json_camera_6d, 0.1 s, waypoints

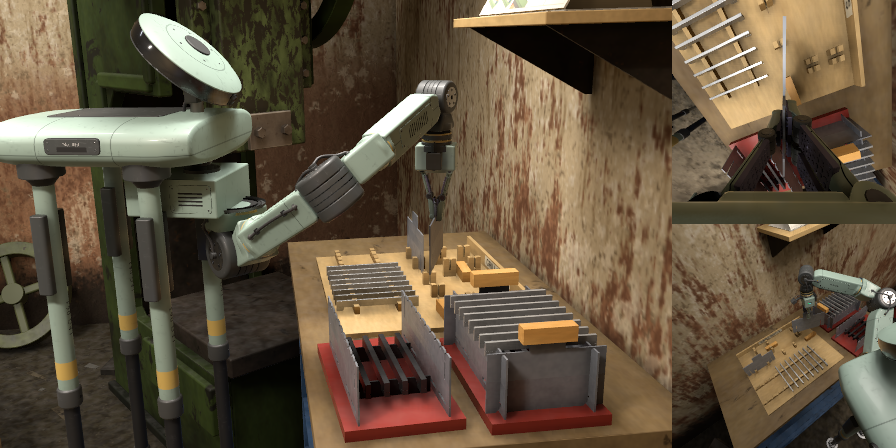R 218 -27 1556, 4 96 26, 96 4 -27, 3. Base. Camera 630, -3 -97 -26
{"arm": {"position": [0.218, -0.027, 1.556], "rotation": [0.267, -0.263, 0.927, 0.963, 0.036, -0.267], "gripper": 0.003}, "base": [0.000, 0.000, 0.000]}

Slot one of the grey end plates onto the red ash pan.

{"arm": {"position": [0.204, -0.011, 1.457], "rotation": [0.492, -0.239, 0.837, 0.870, 0.100, -0.483], "gripper": 0.000}, "base": [0.000, 0.000, 0.000]}
